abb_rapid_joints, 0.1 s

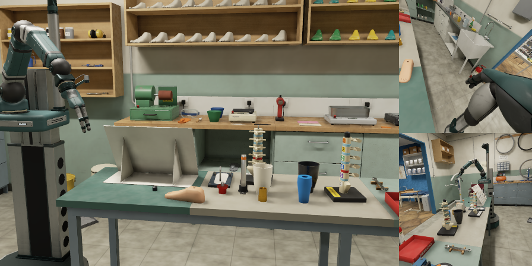R joints -54 32 89 25 24, 413 538 322, -21 13 -97, 81 57 -10, 96, tips 15 -12 123, 21 106 124, 4 104 125. Torso joints 716. Base. Camera 1732 1194 546, -97 -16 -18, -16 99 0
MoveAbsJ [-54.2,32.4,89.2,25.1,24.2], vmax, fine, tool0;
g_MoveTo 96.0;
Set_thumb [14.8,-11.9,122.5];
Set_index [21.4,106.3,124.0];
Set_middle [4.1,104.4,125.2];
Set_torso [716.4];
Set_base [0.0,0.0,0.0];

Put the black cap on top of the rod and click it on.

MoveAbsJ [-54.9,33.1,89.2,24.4,24.3], vmax, fine, tool0;
g_MoveTo 85.3;
Set_thumb [14.8,2.6,124.5];
Set_index [21.4,97.8,125.0];
Set_middle [4.1,94.2,125.2];
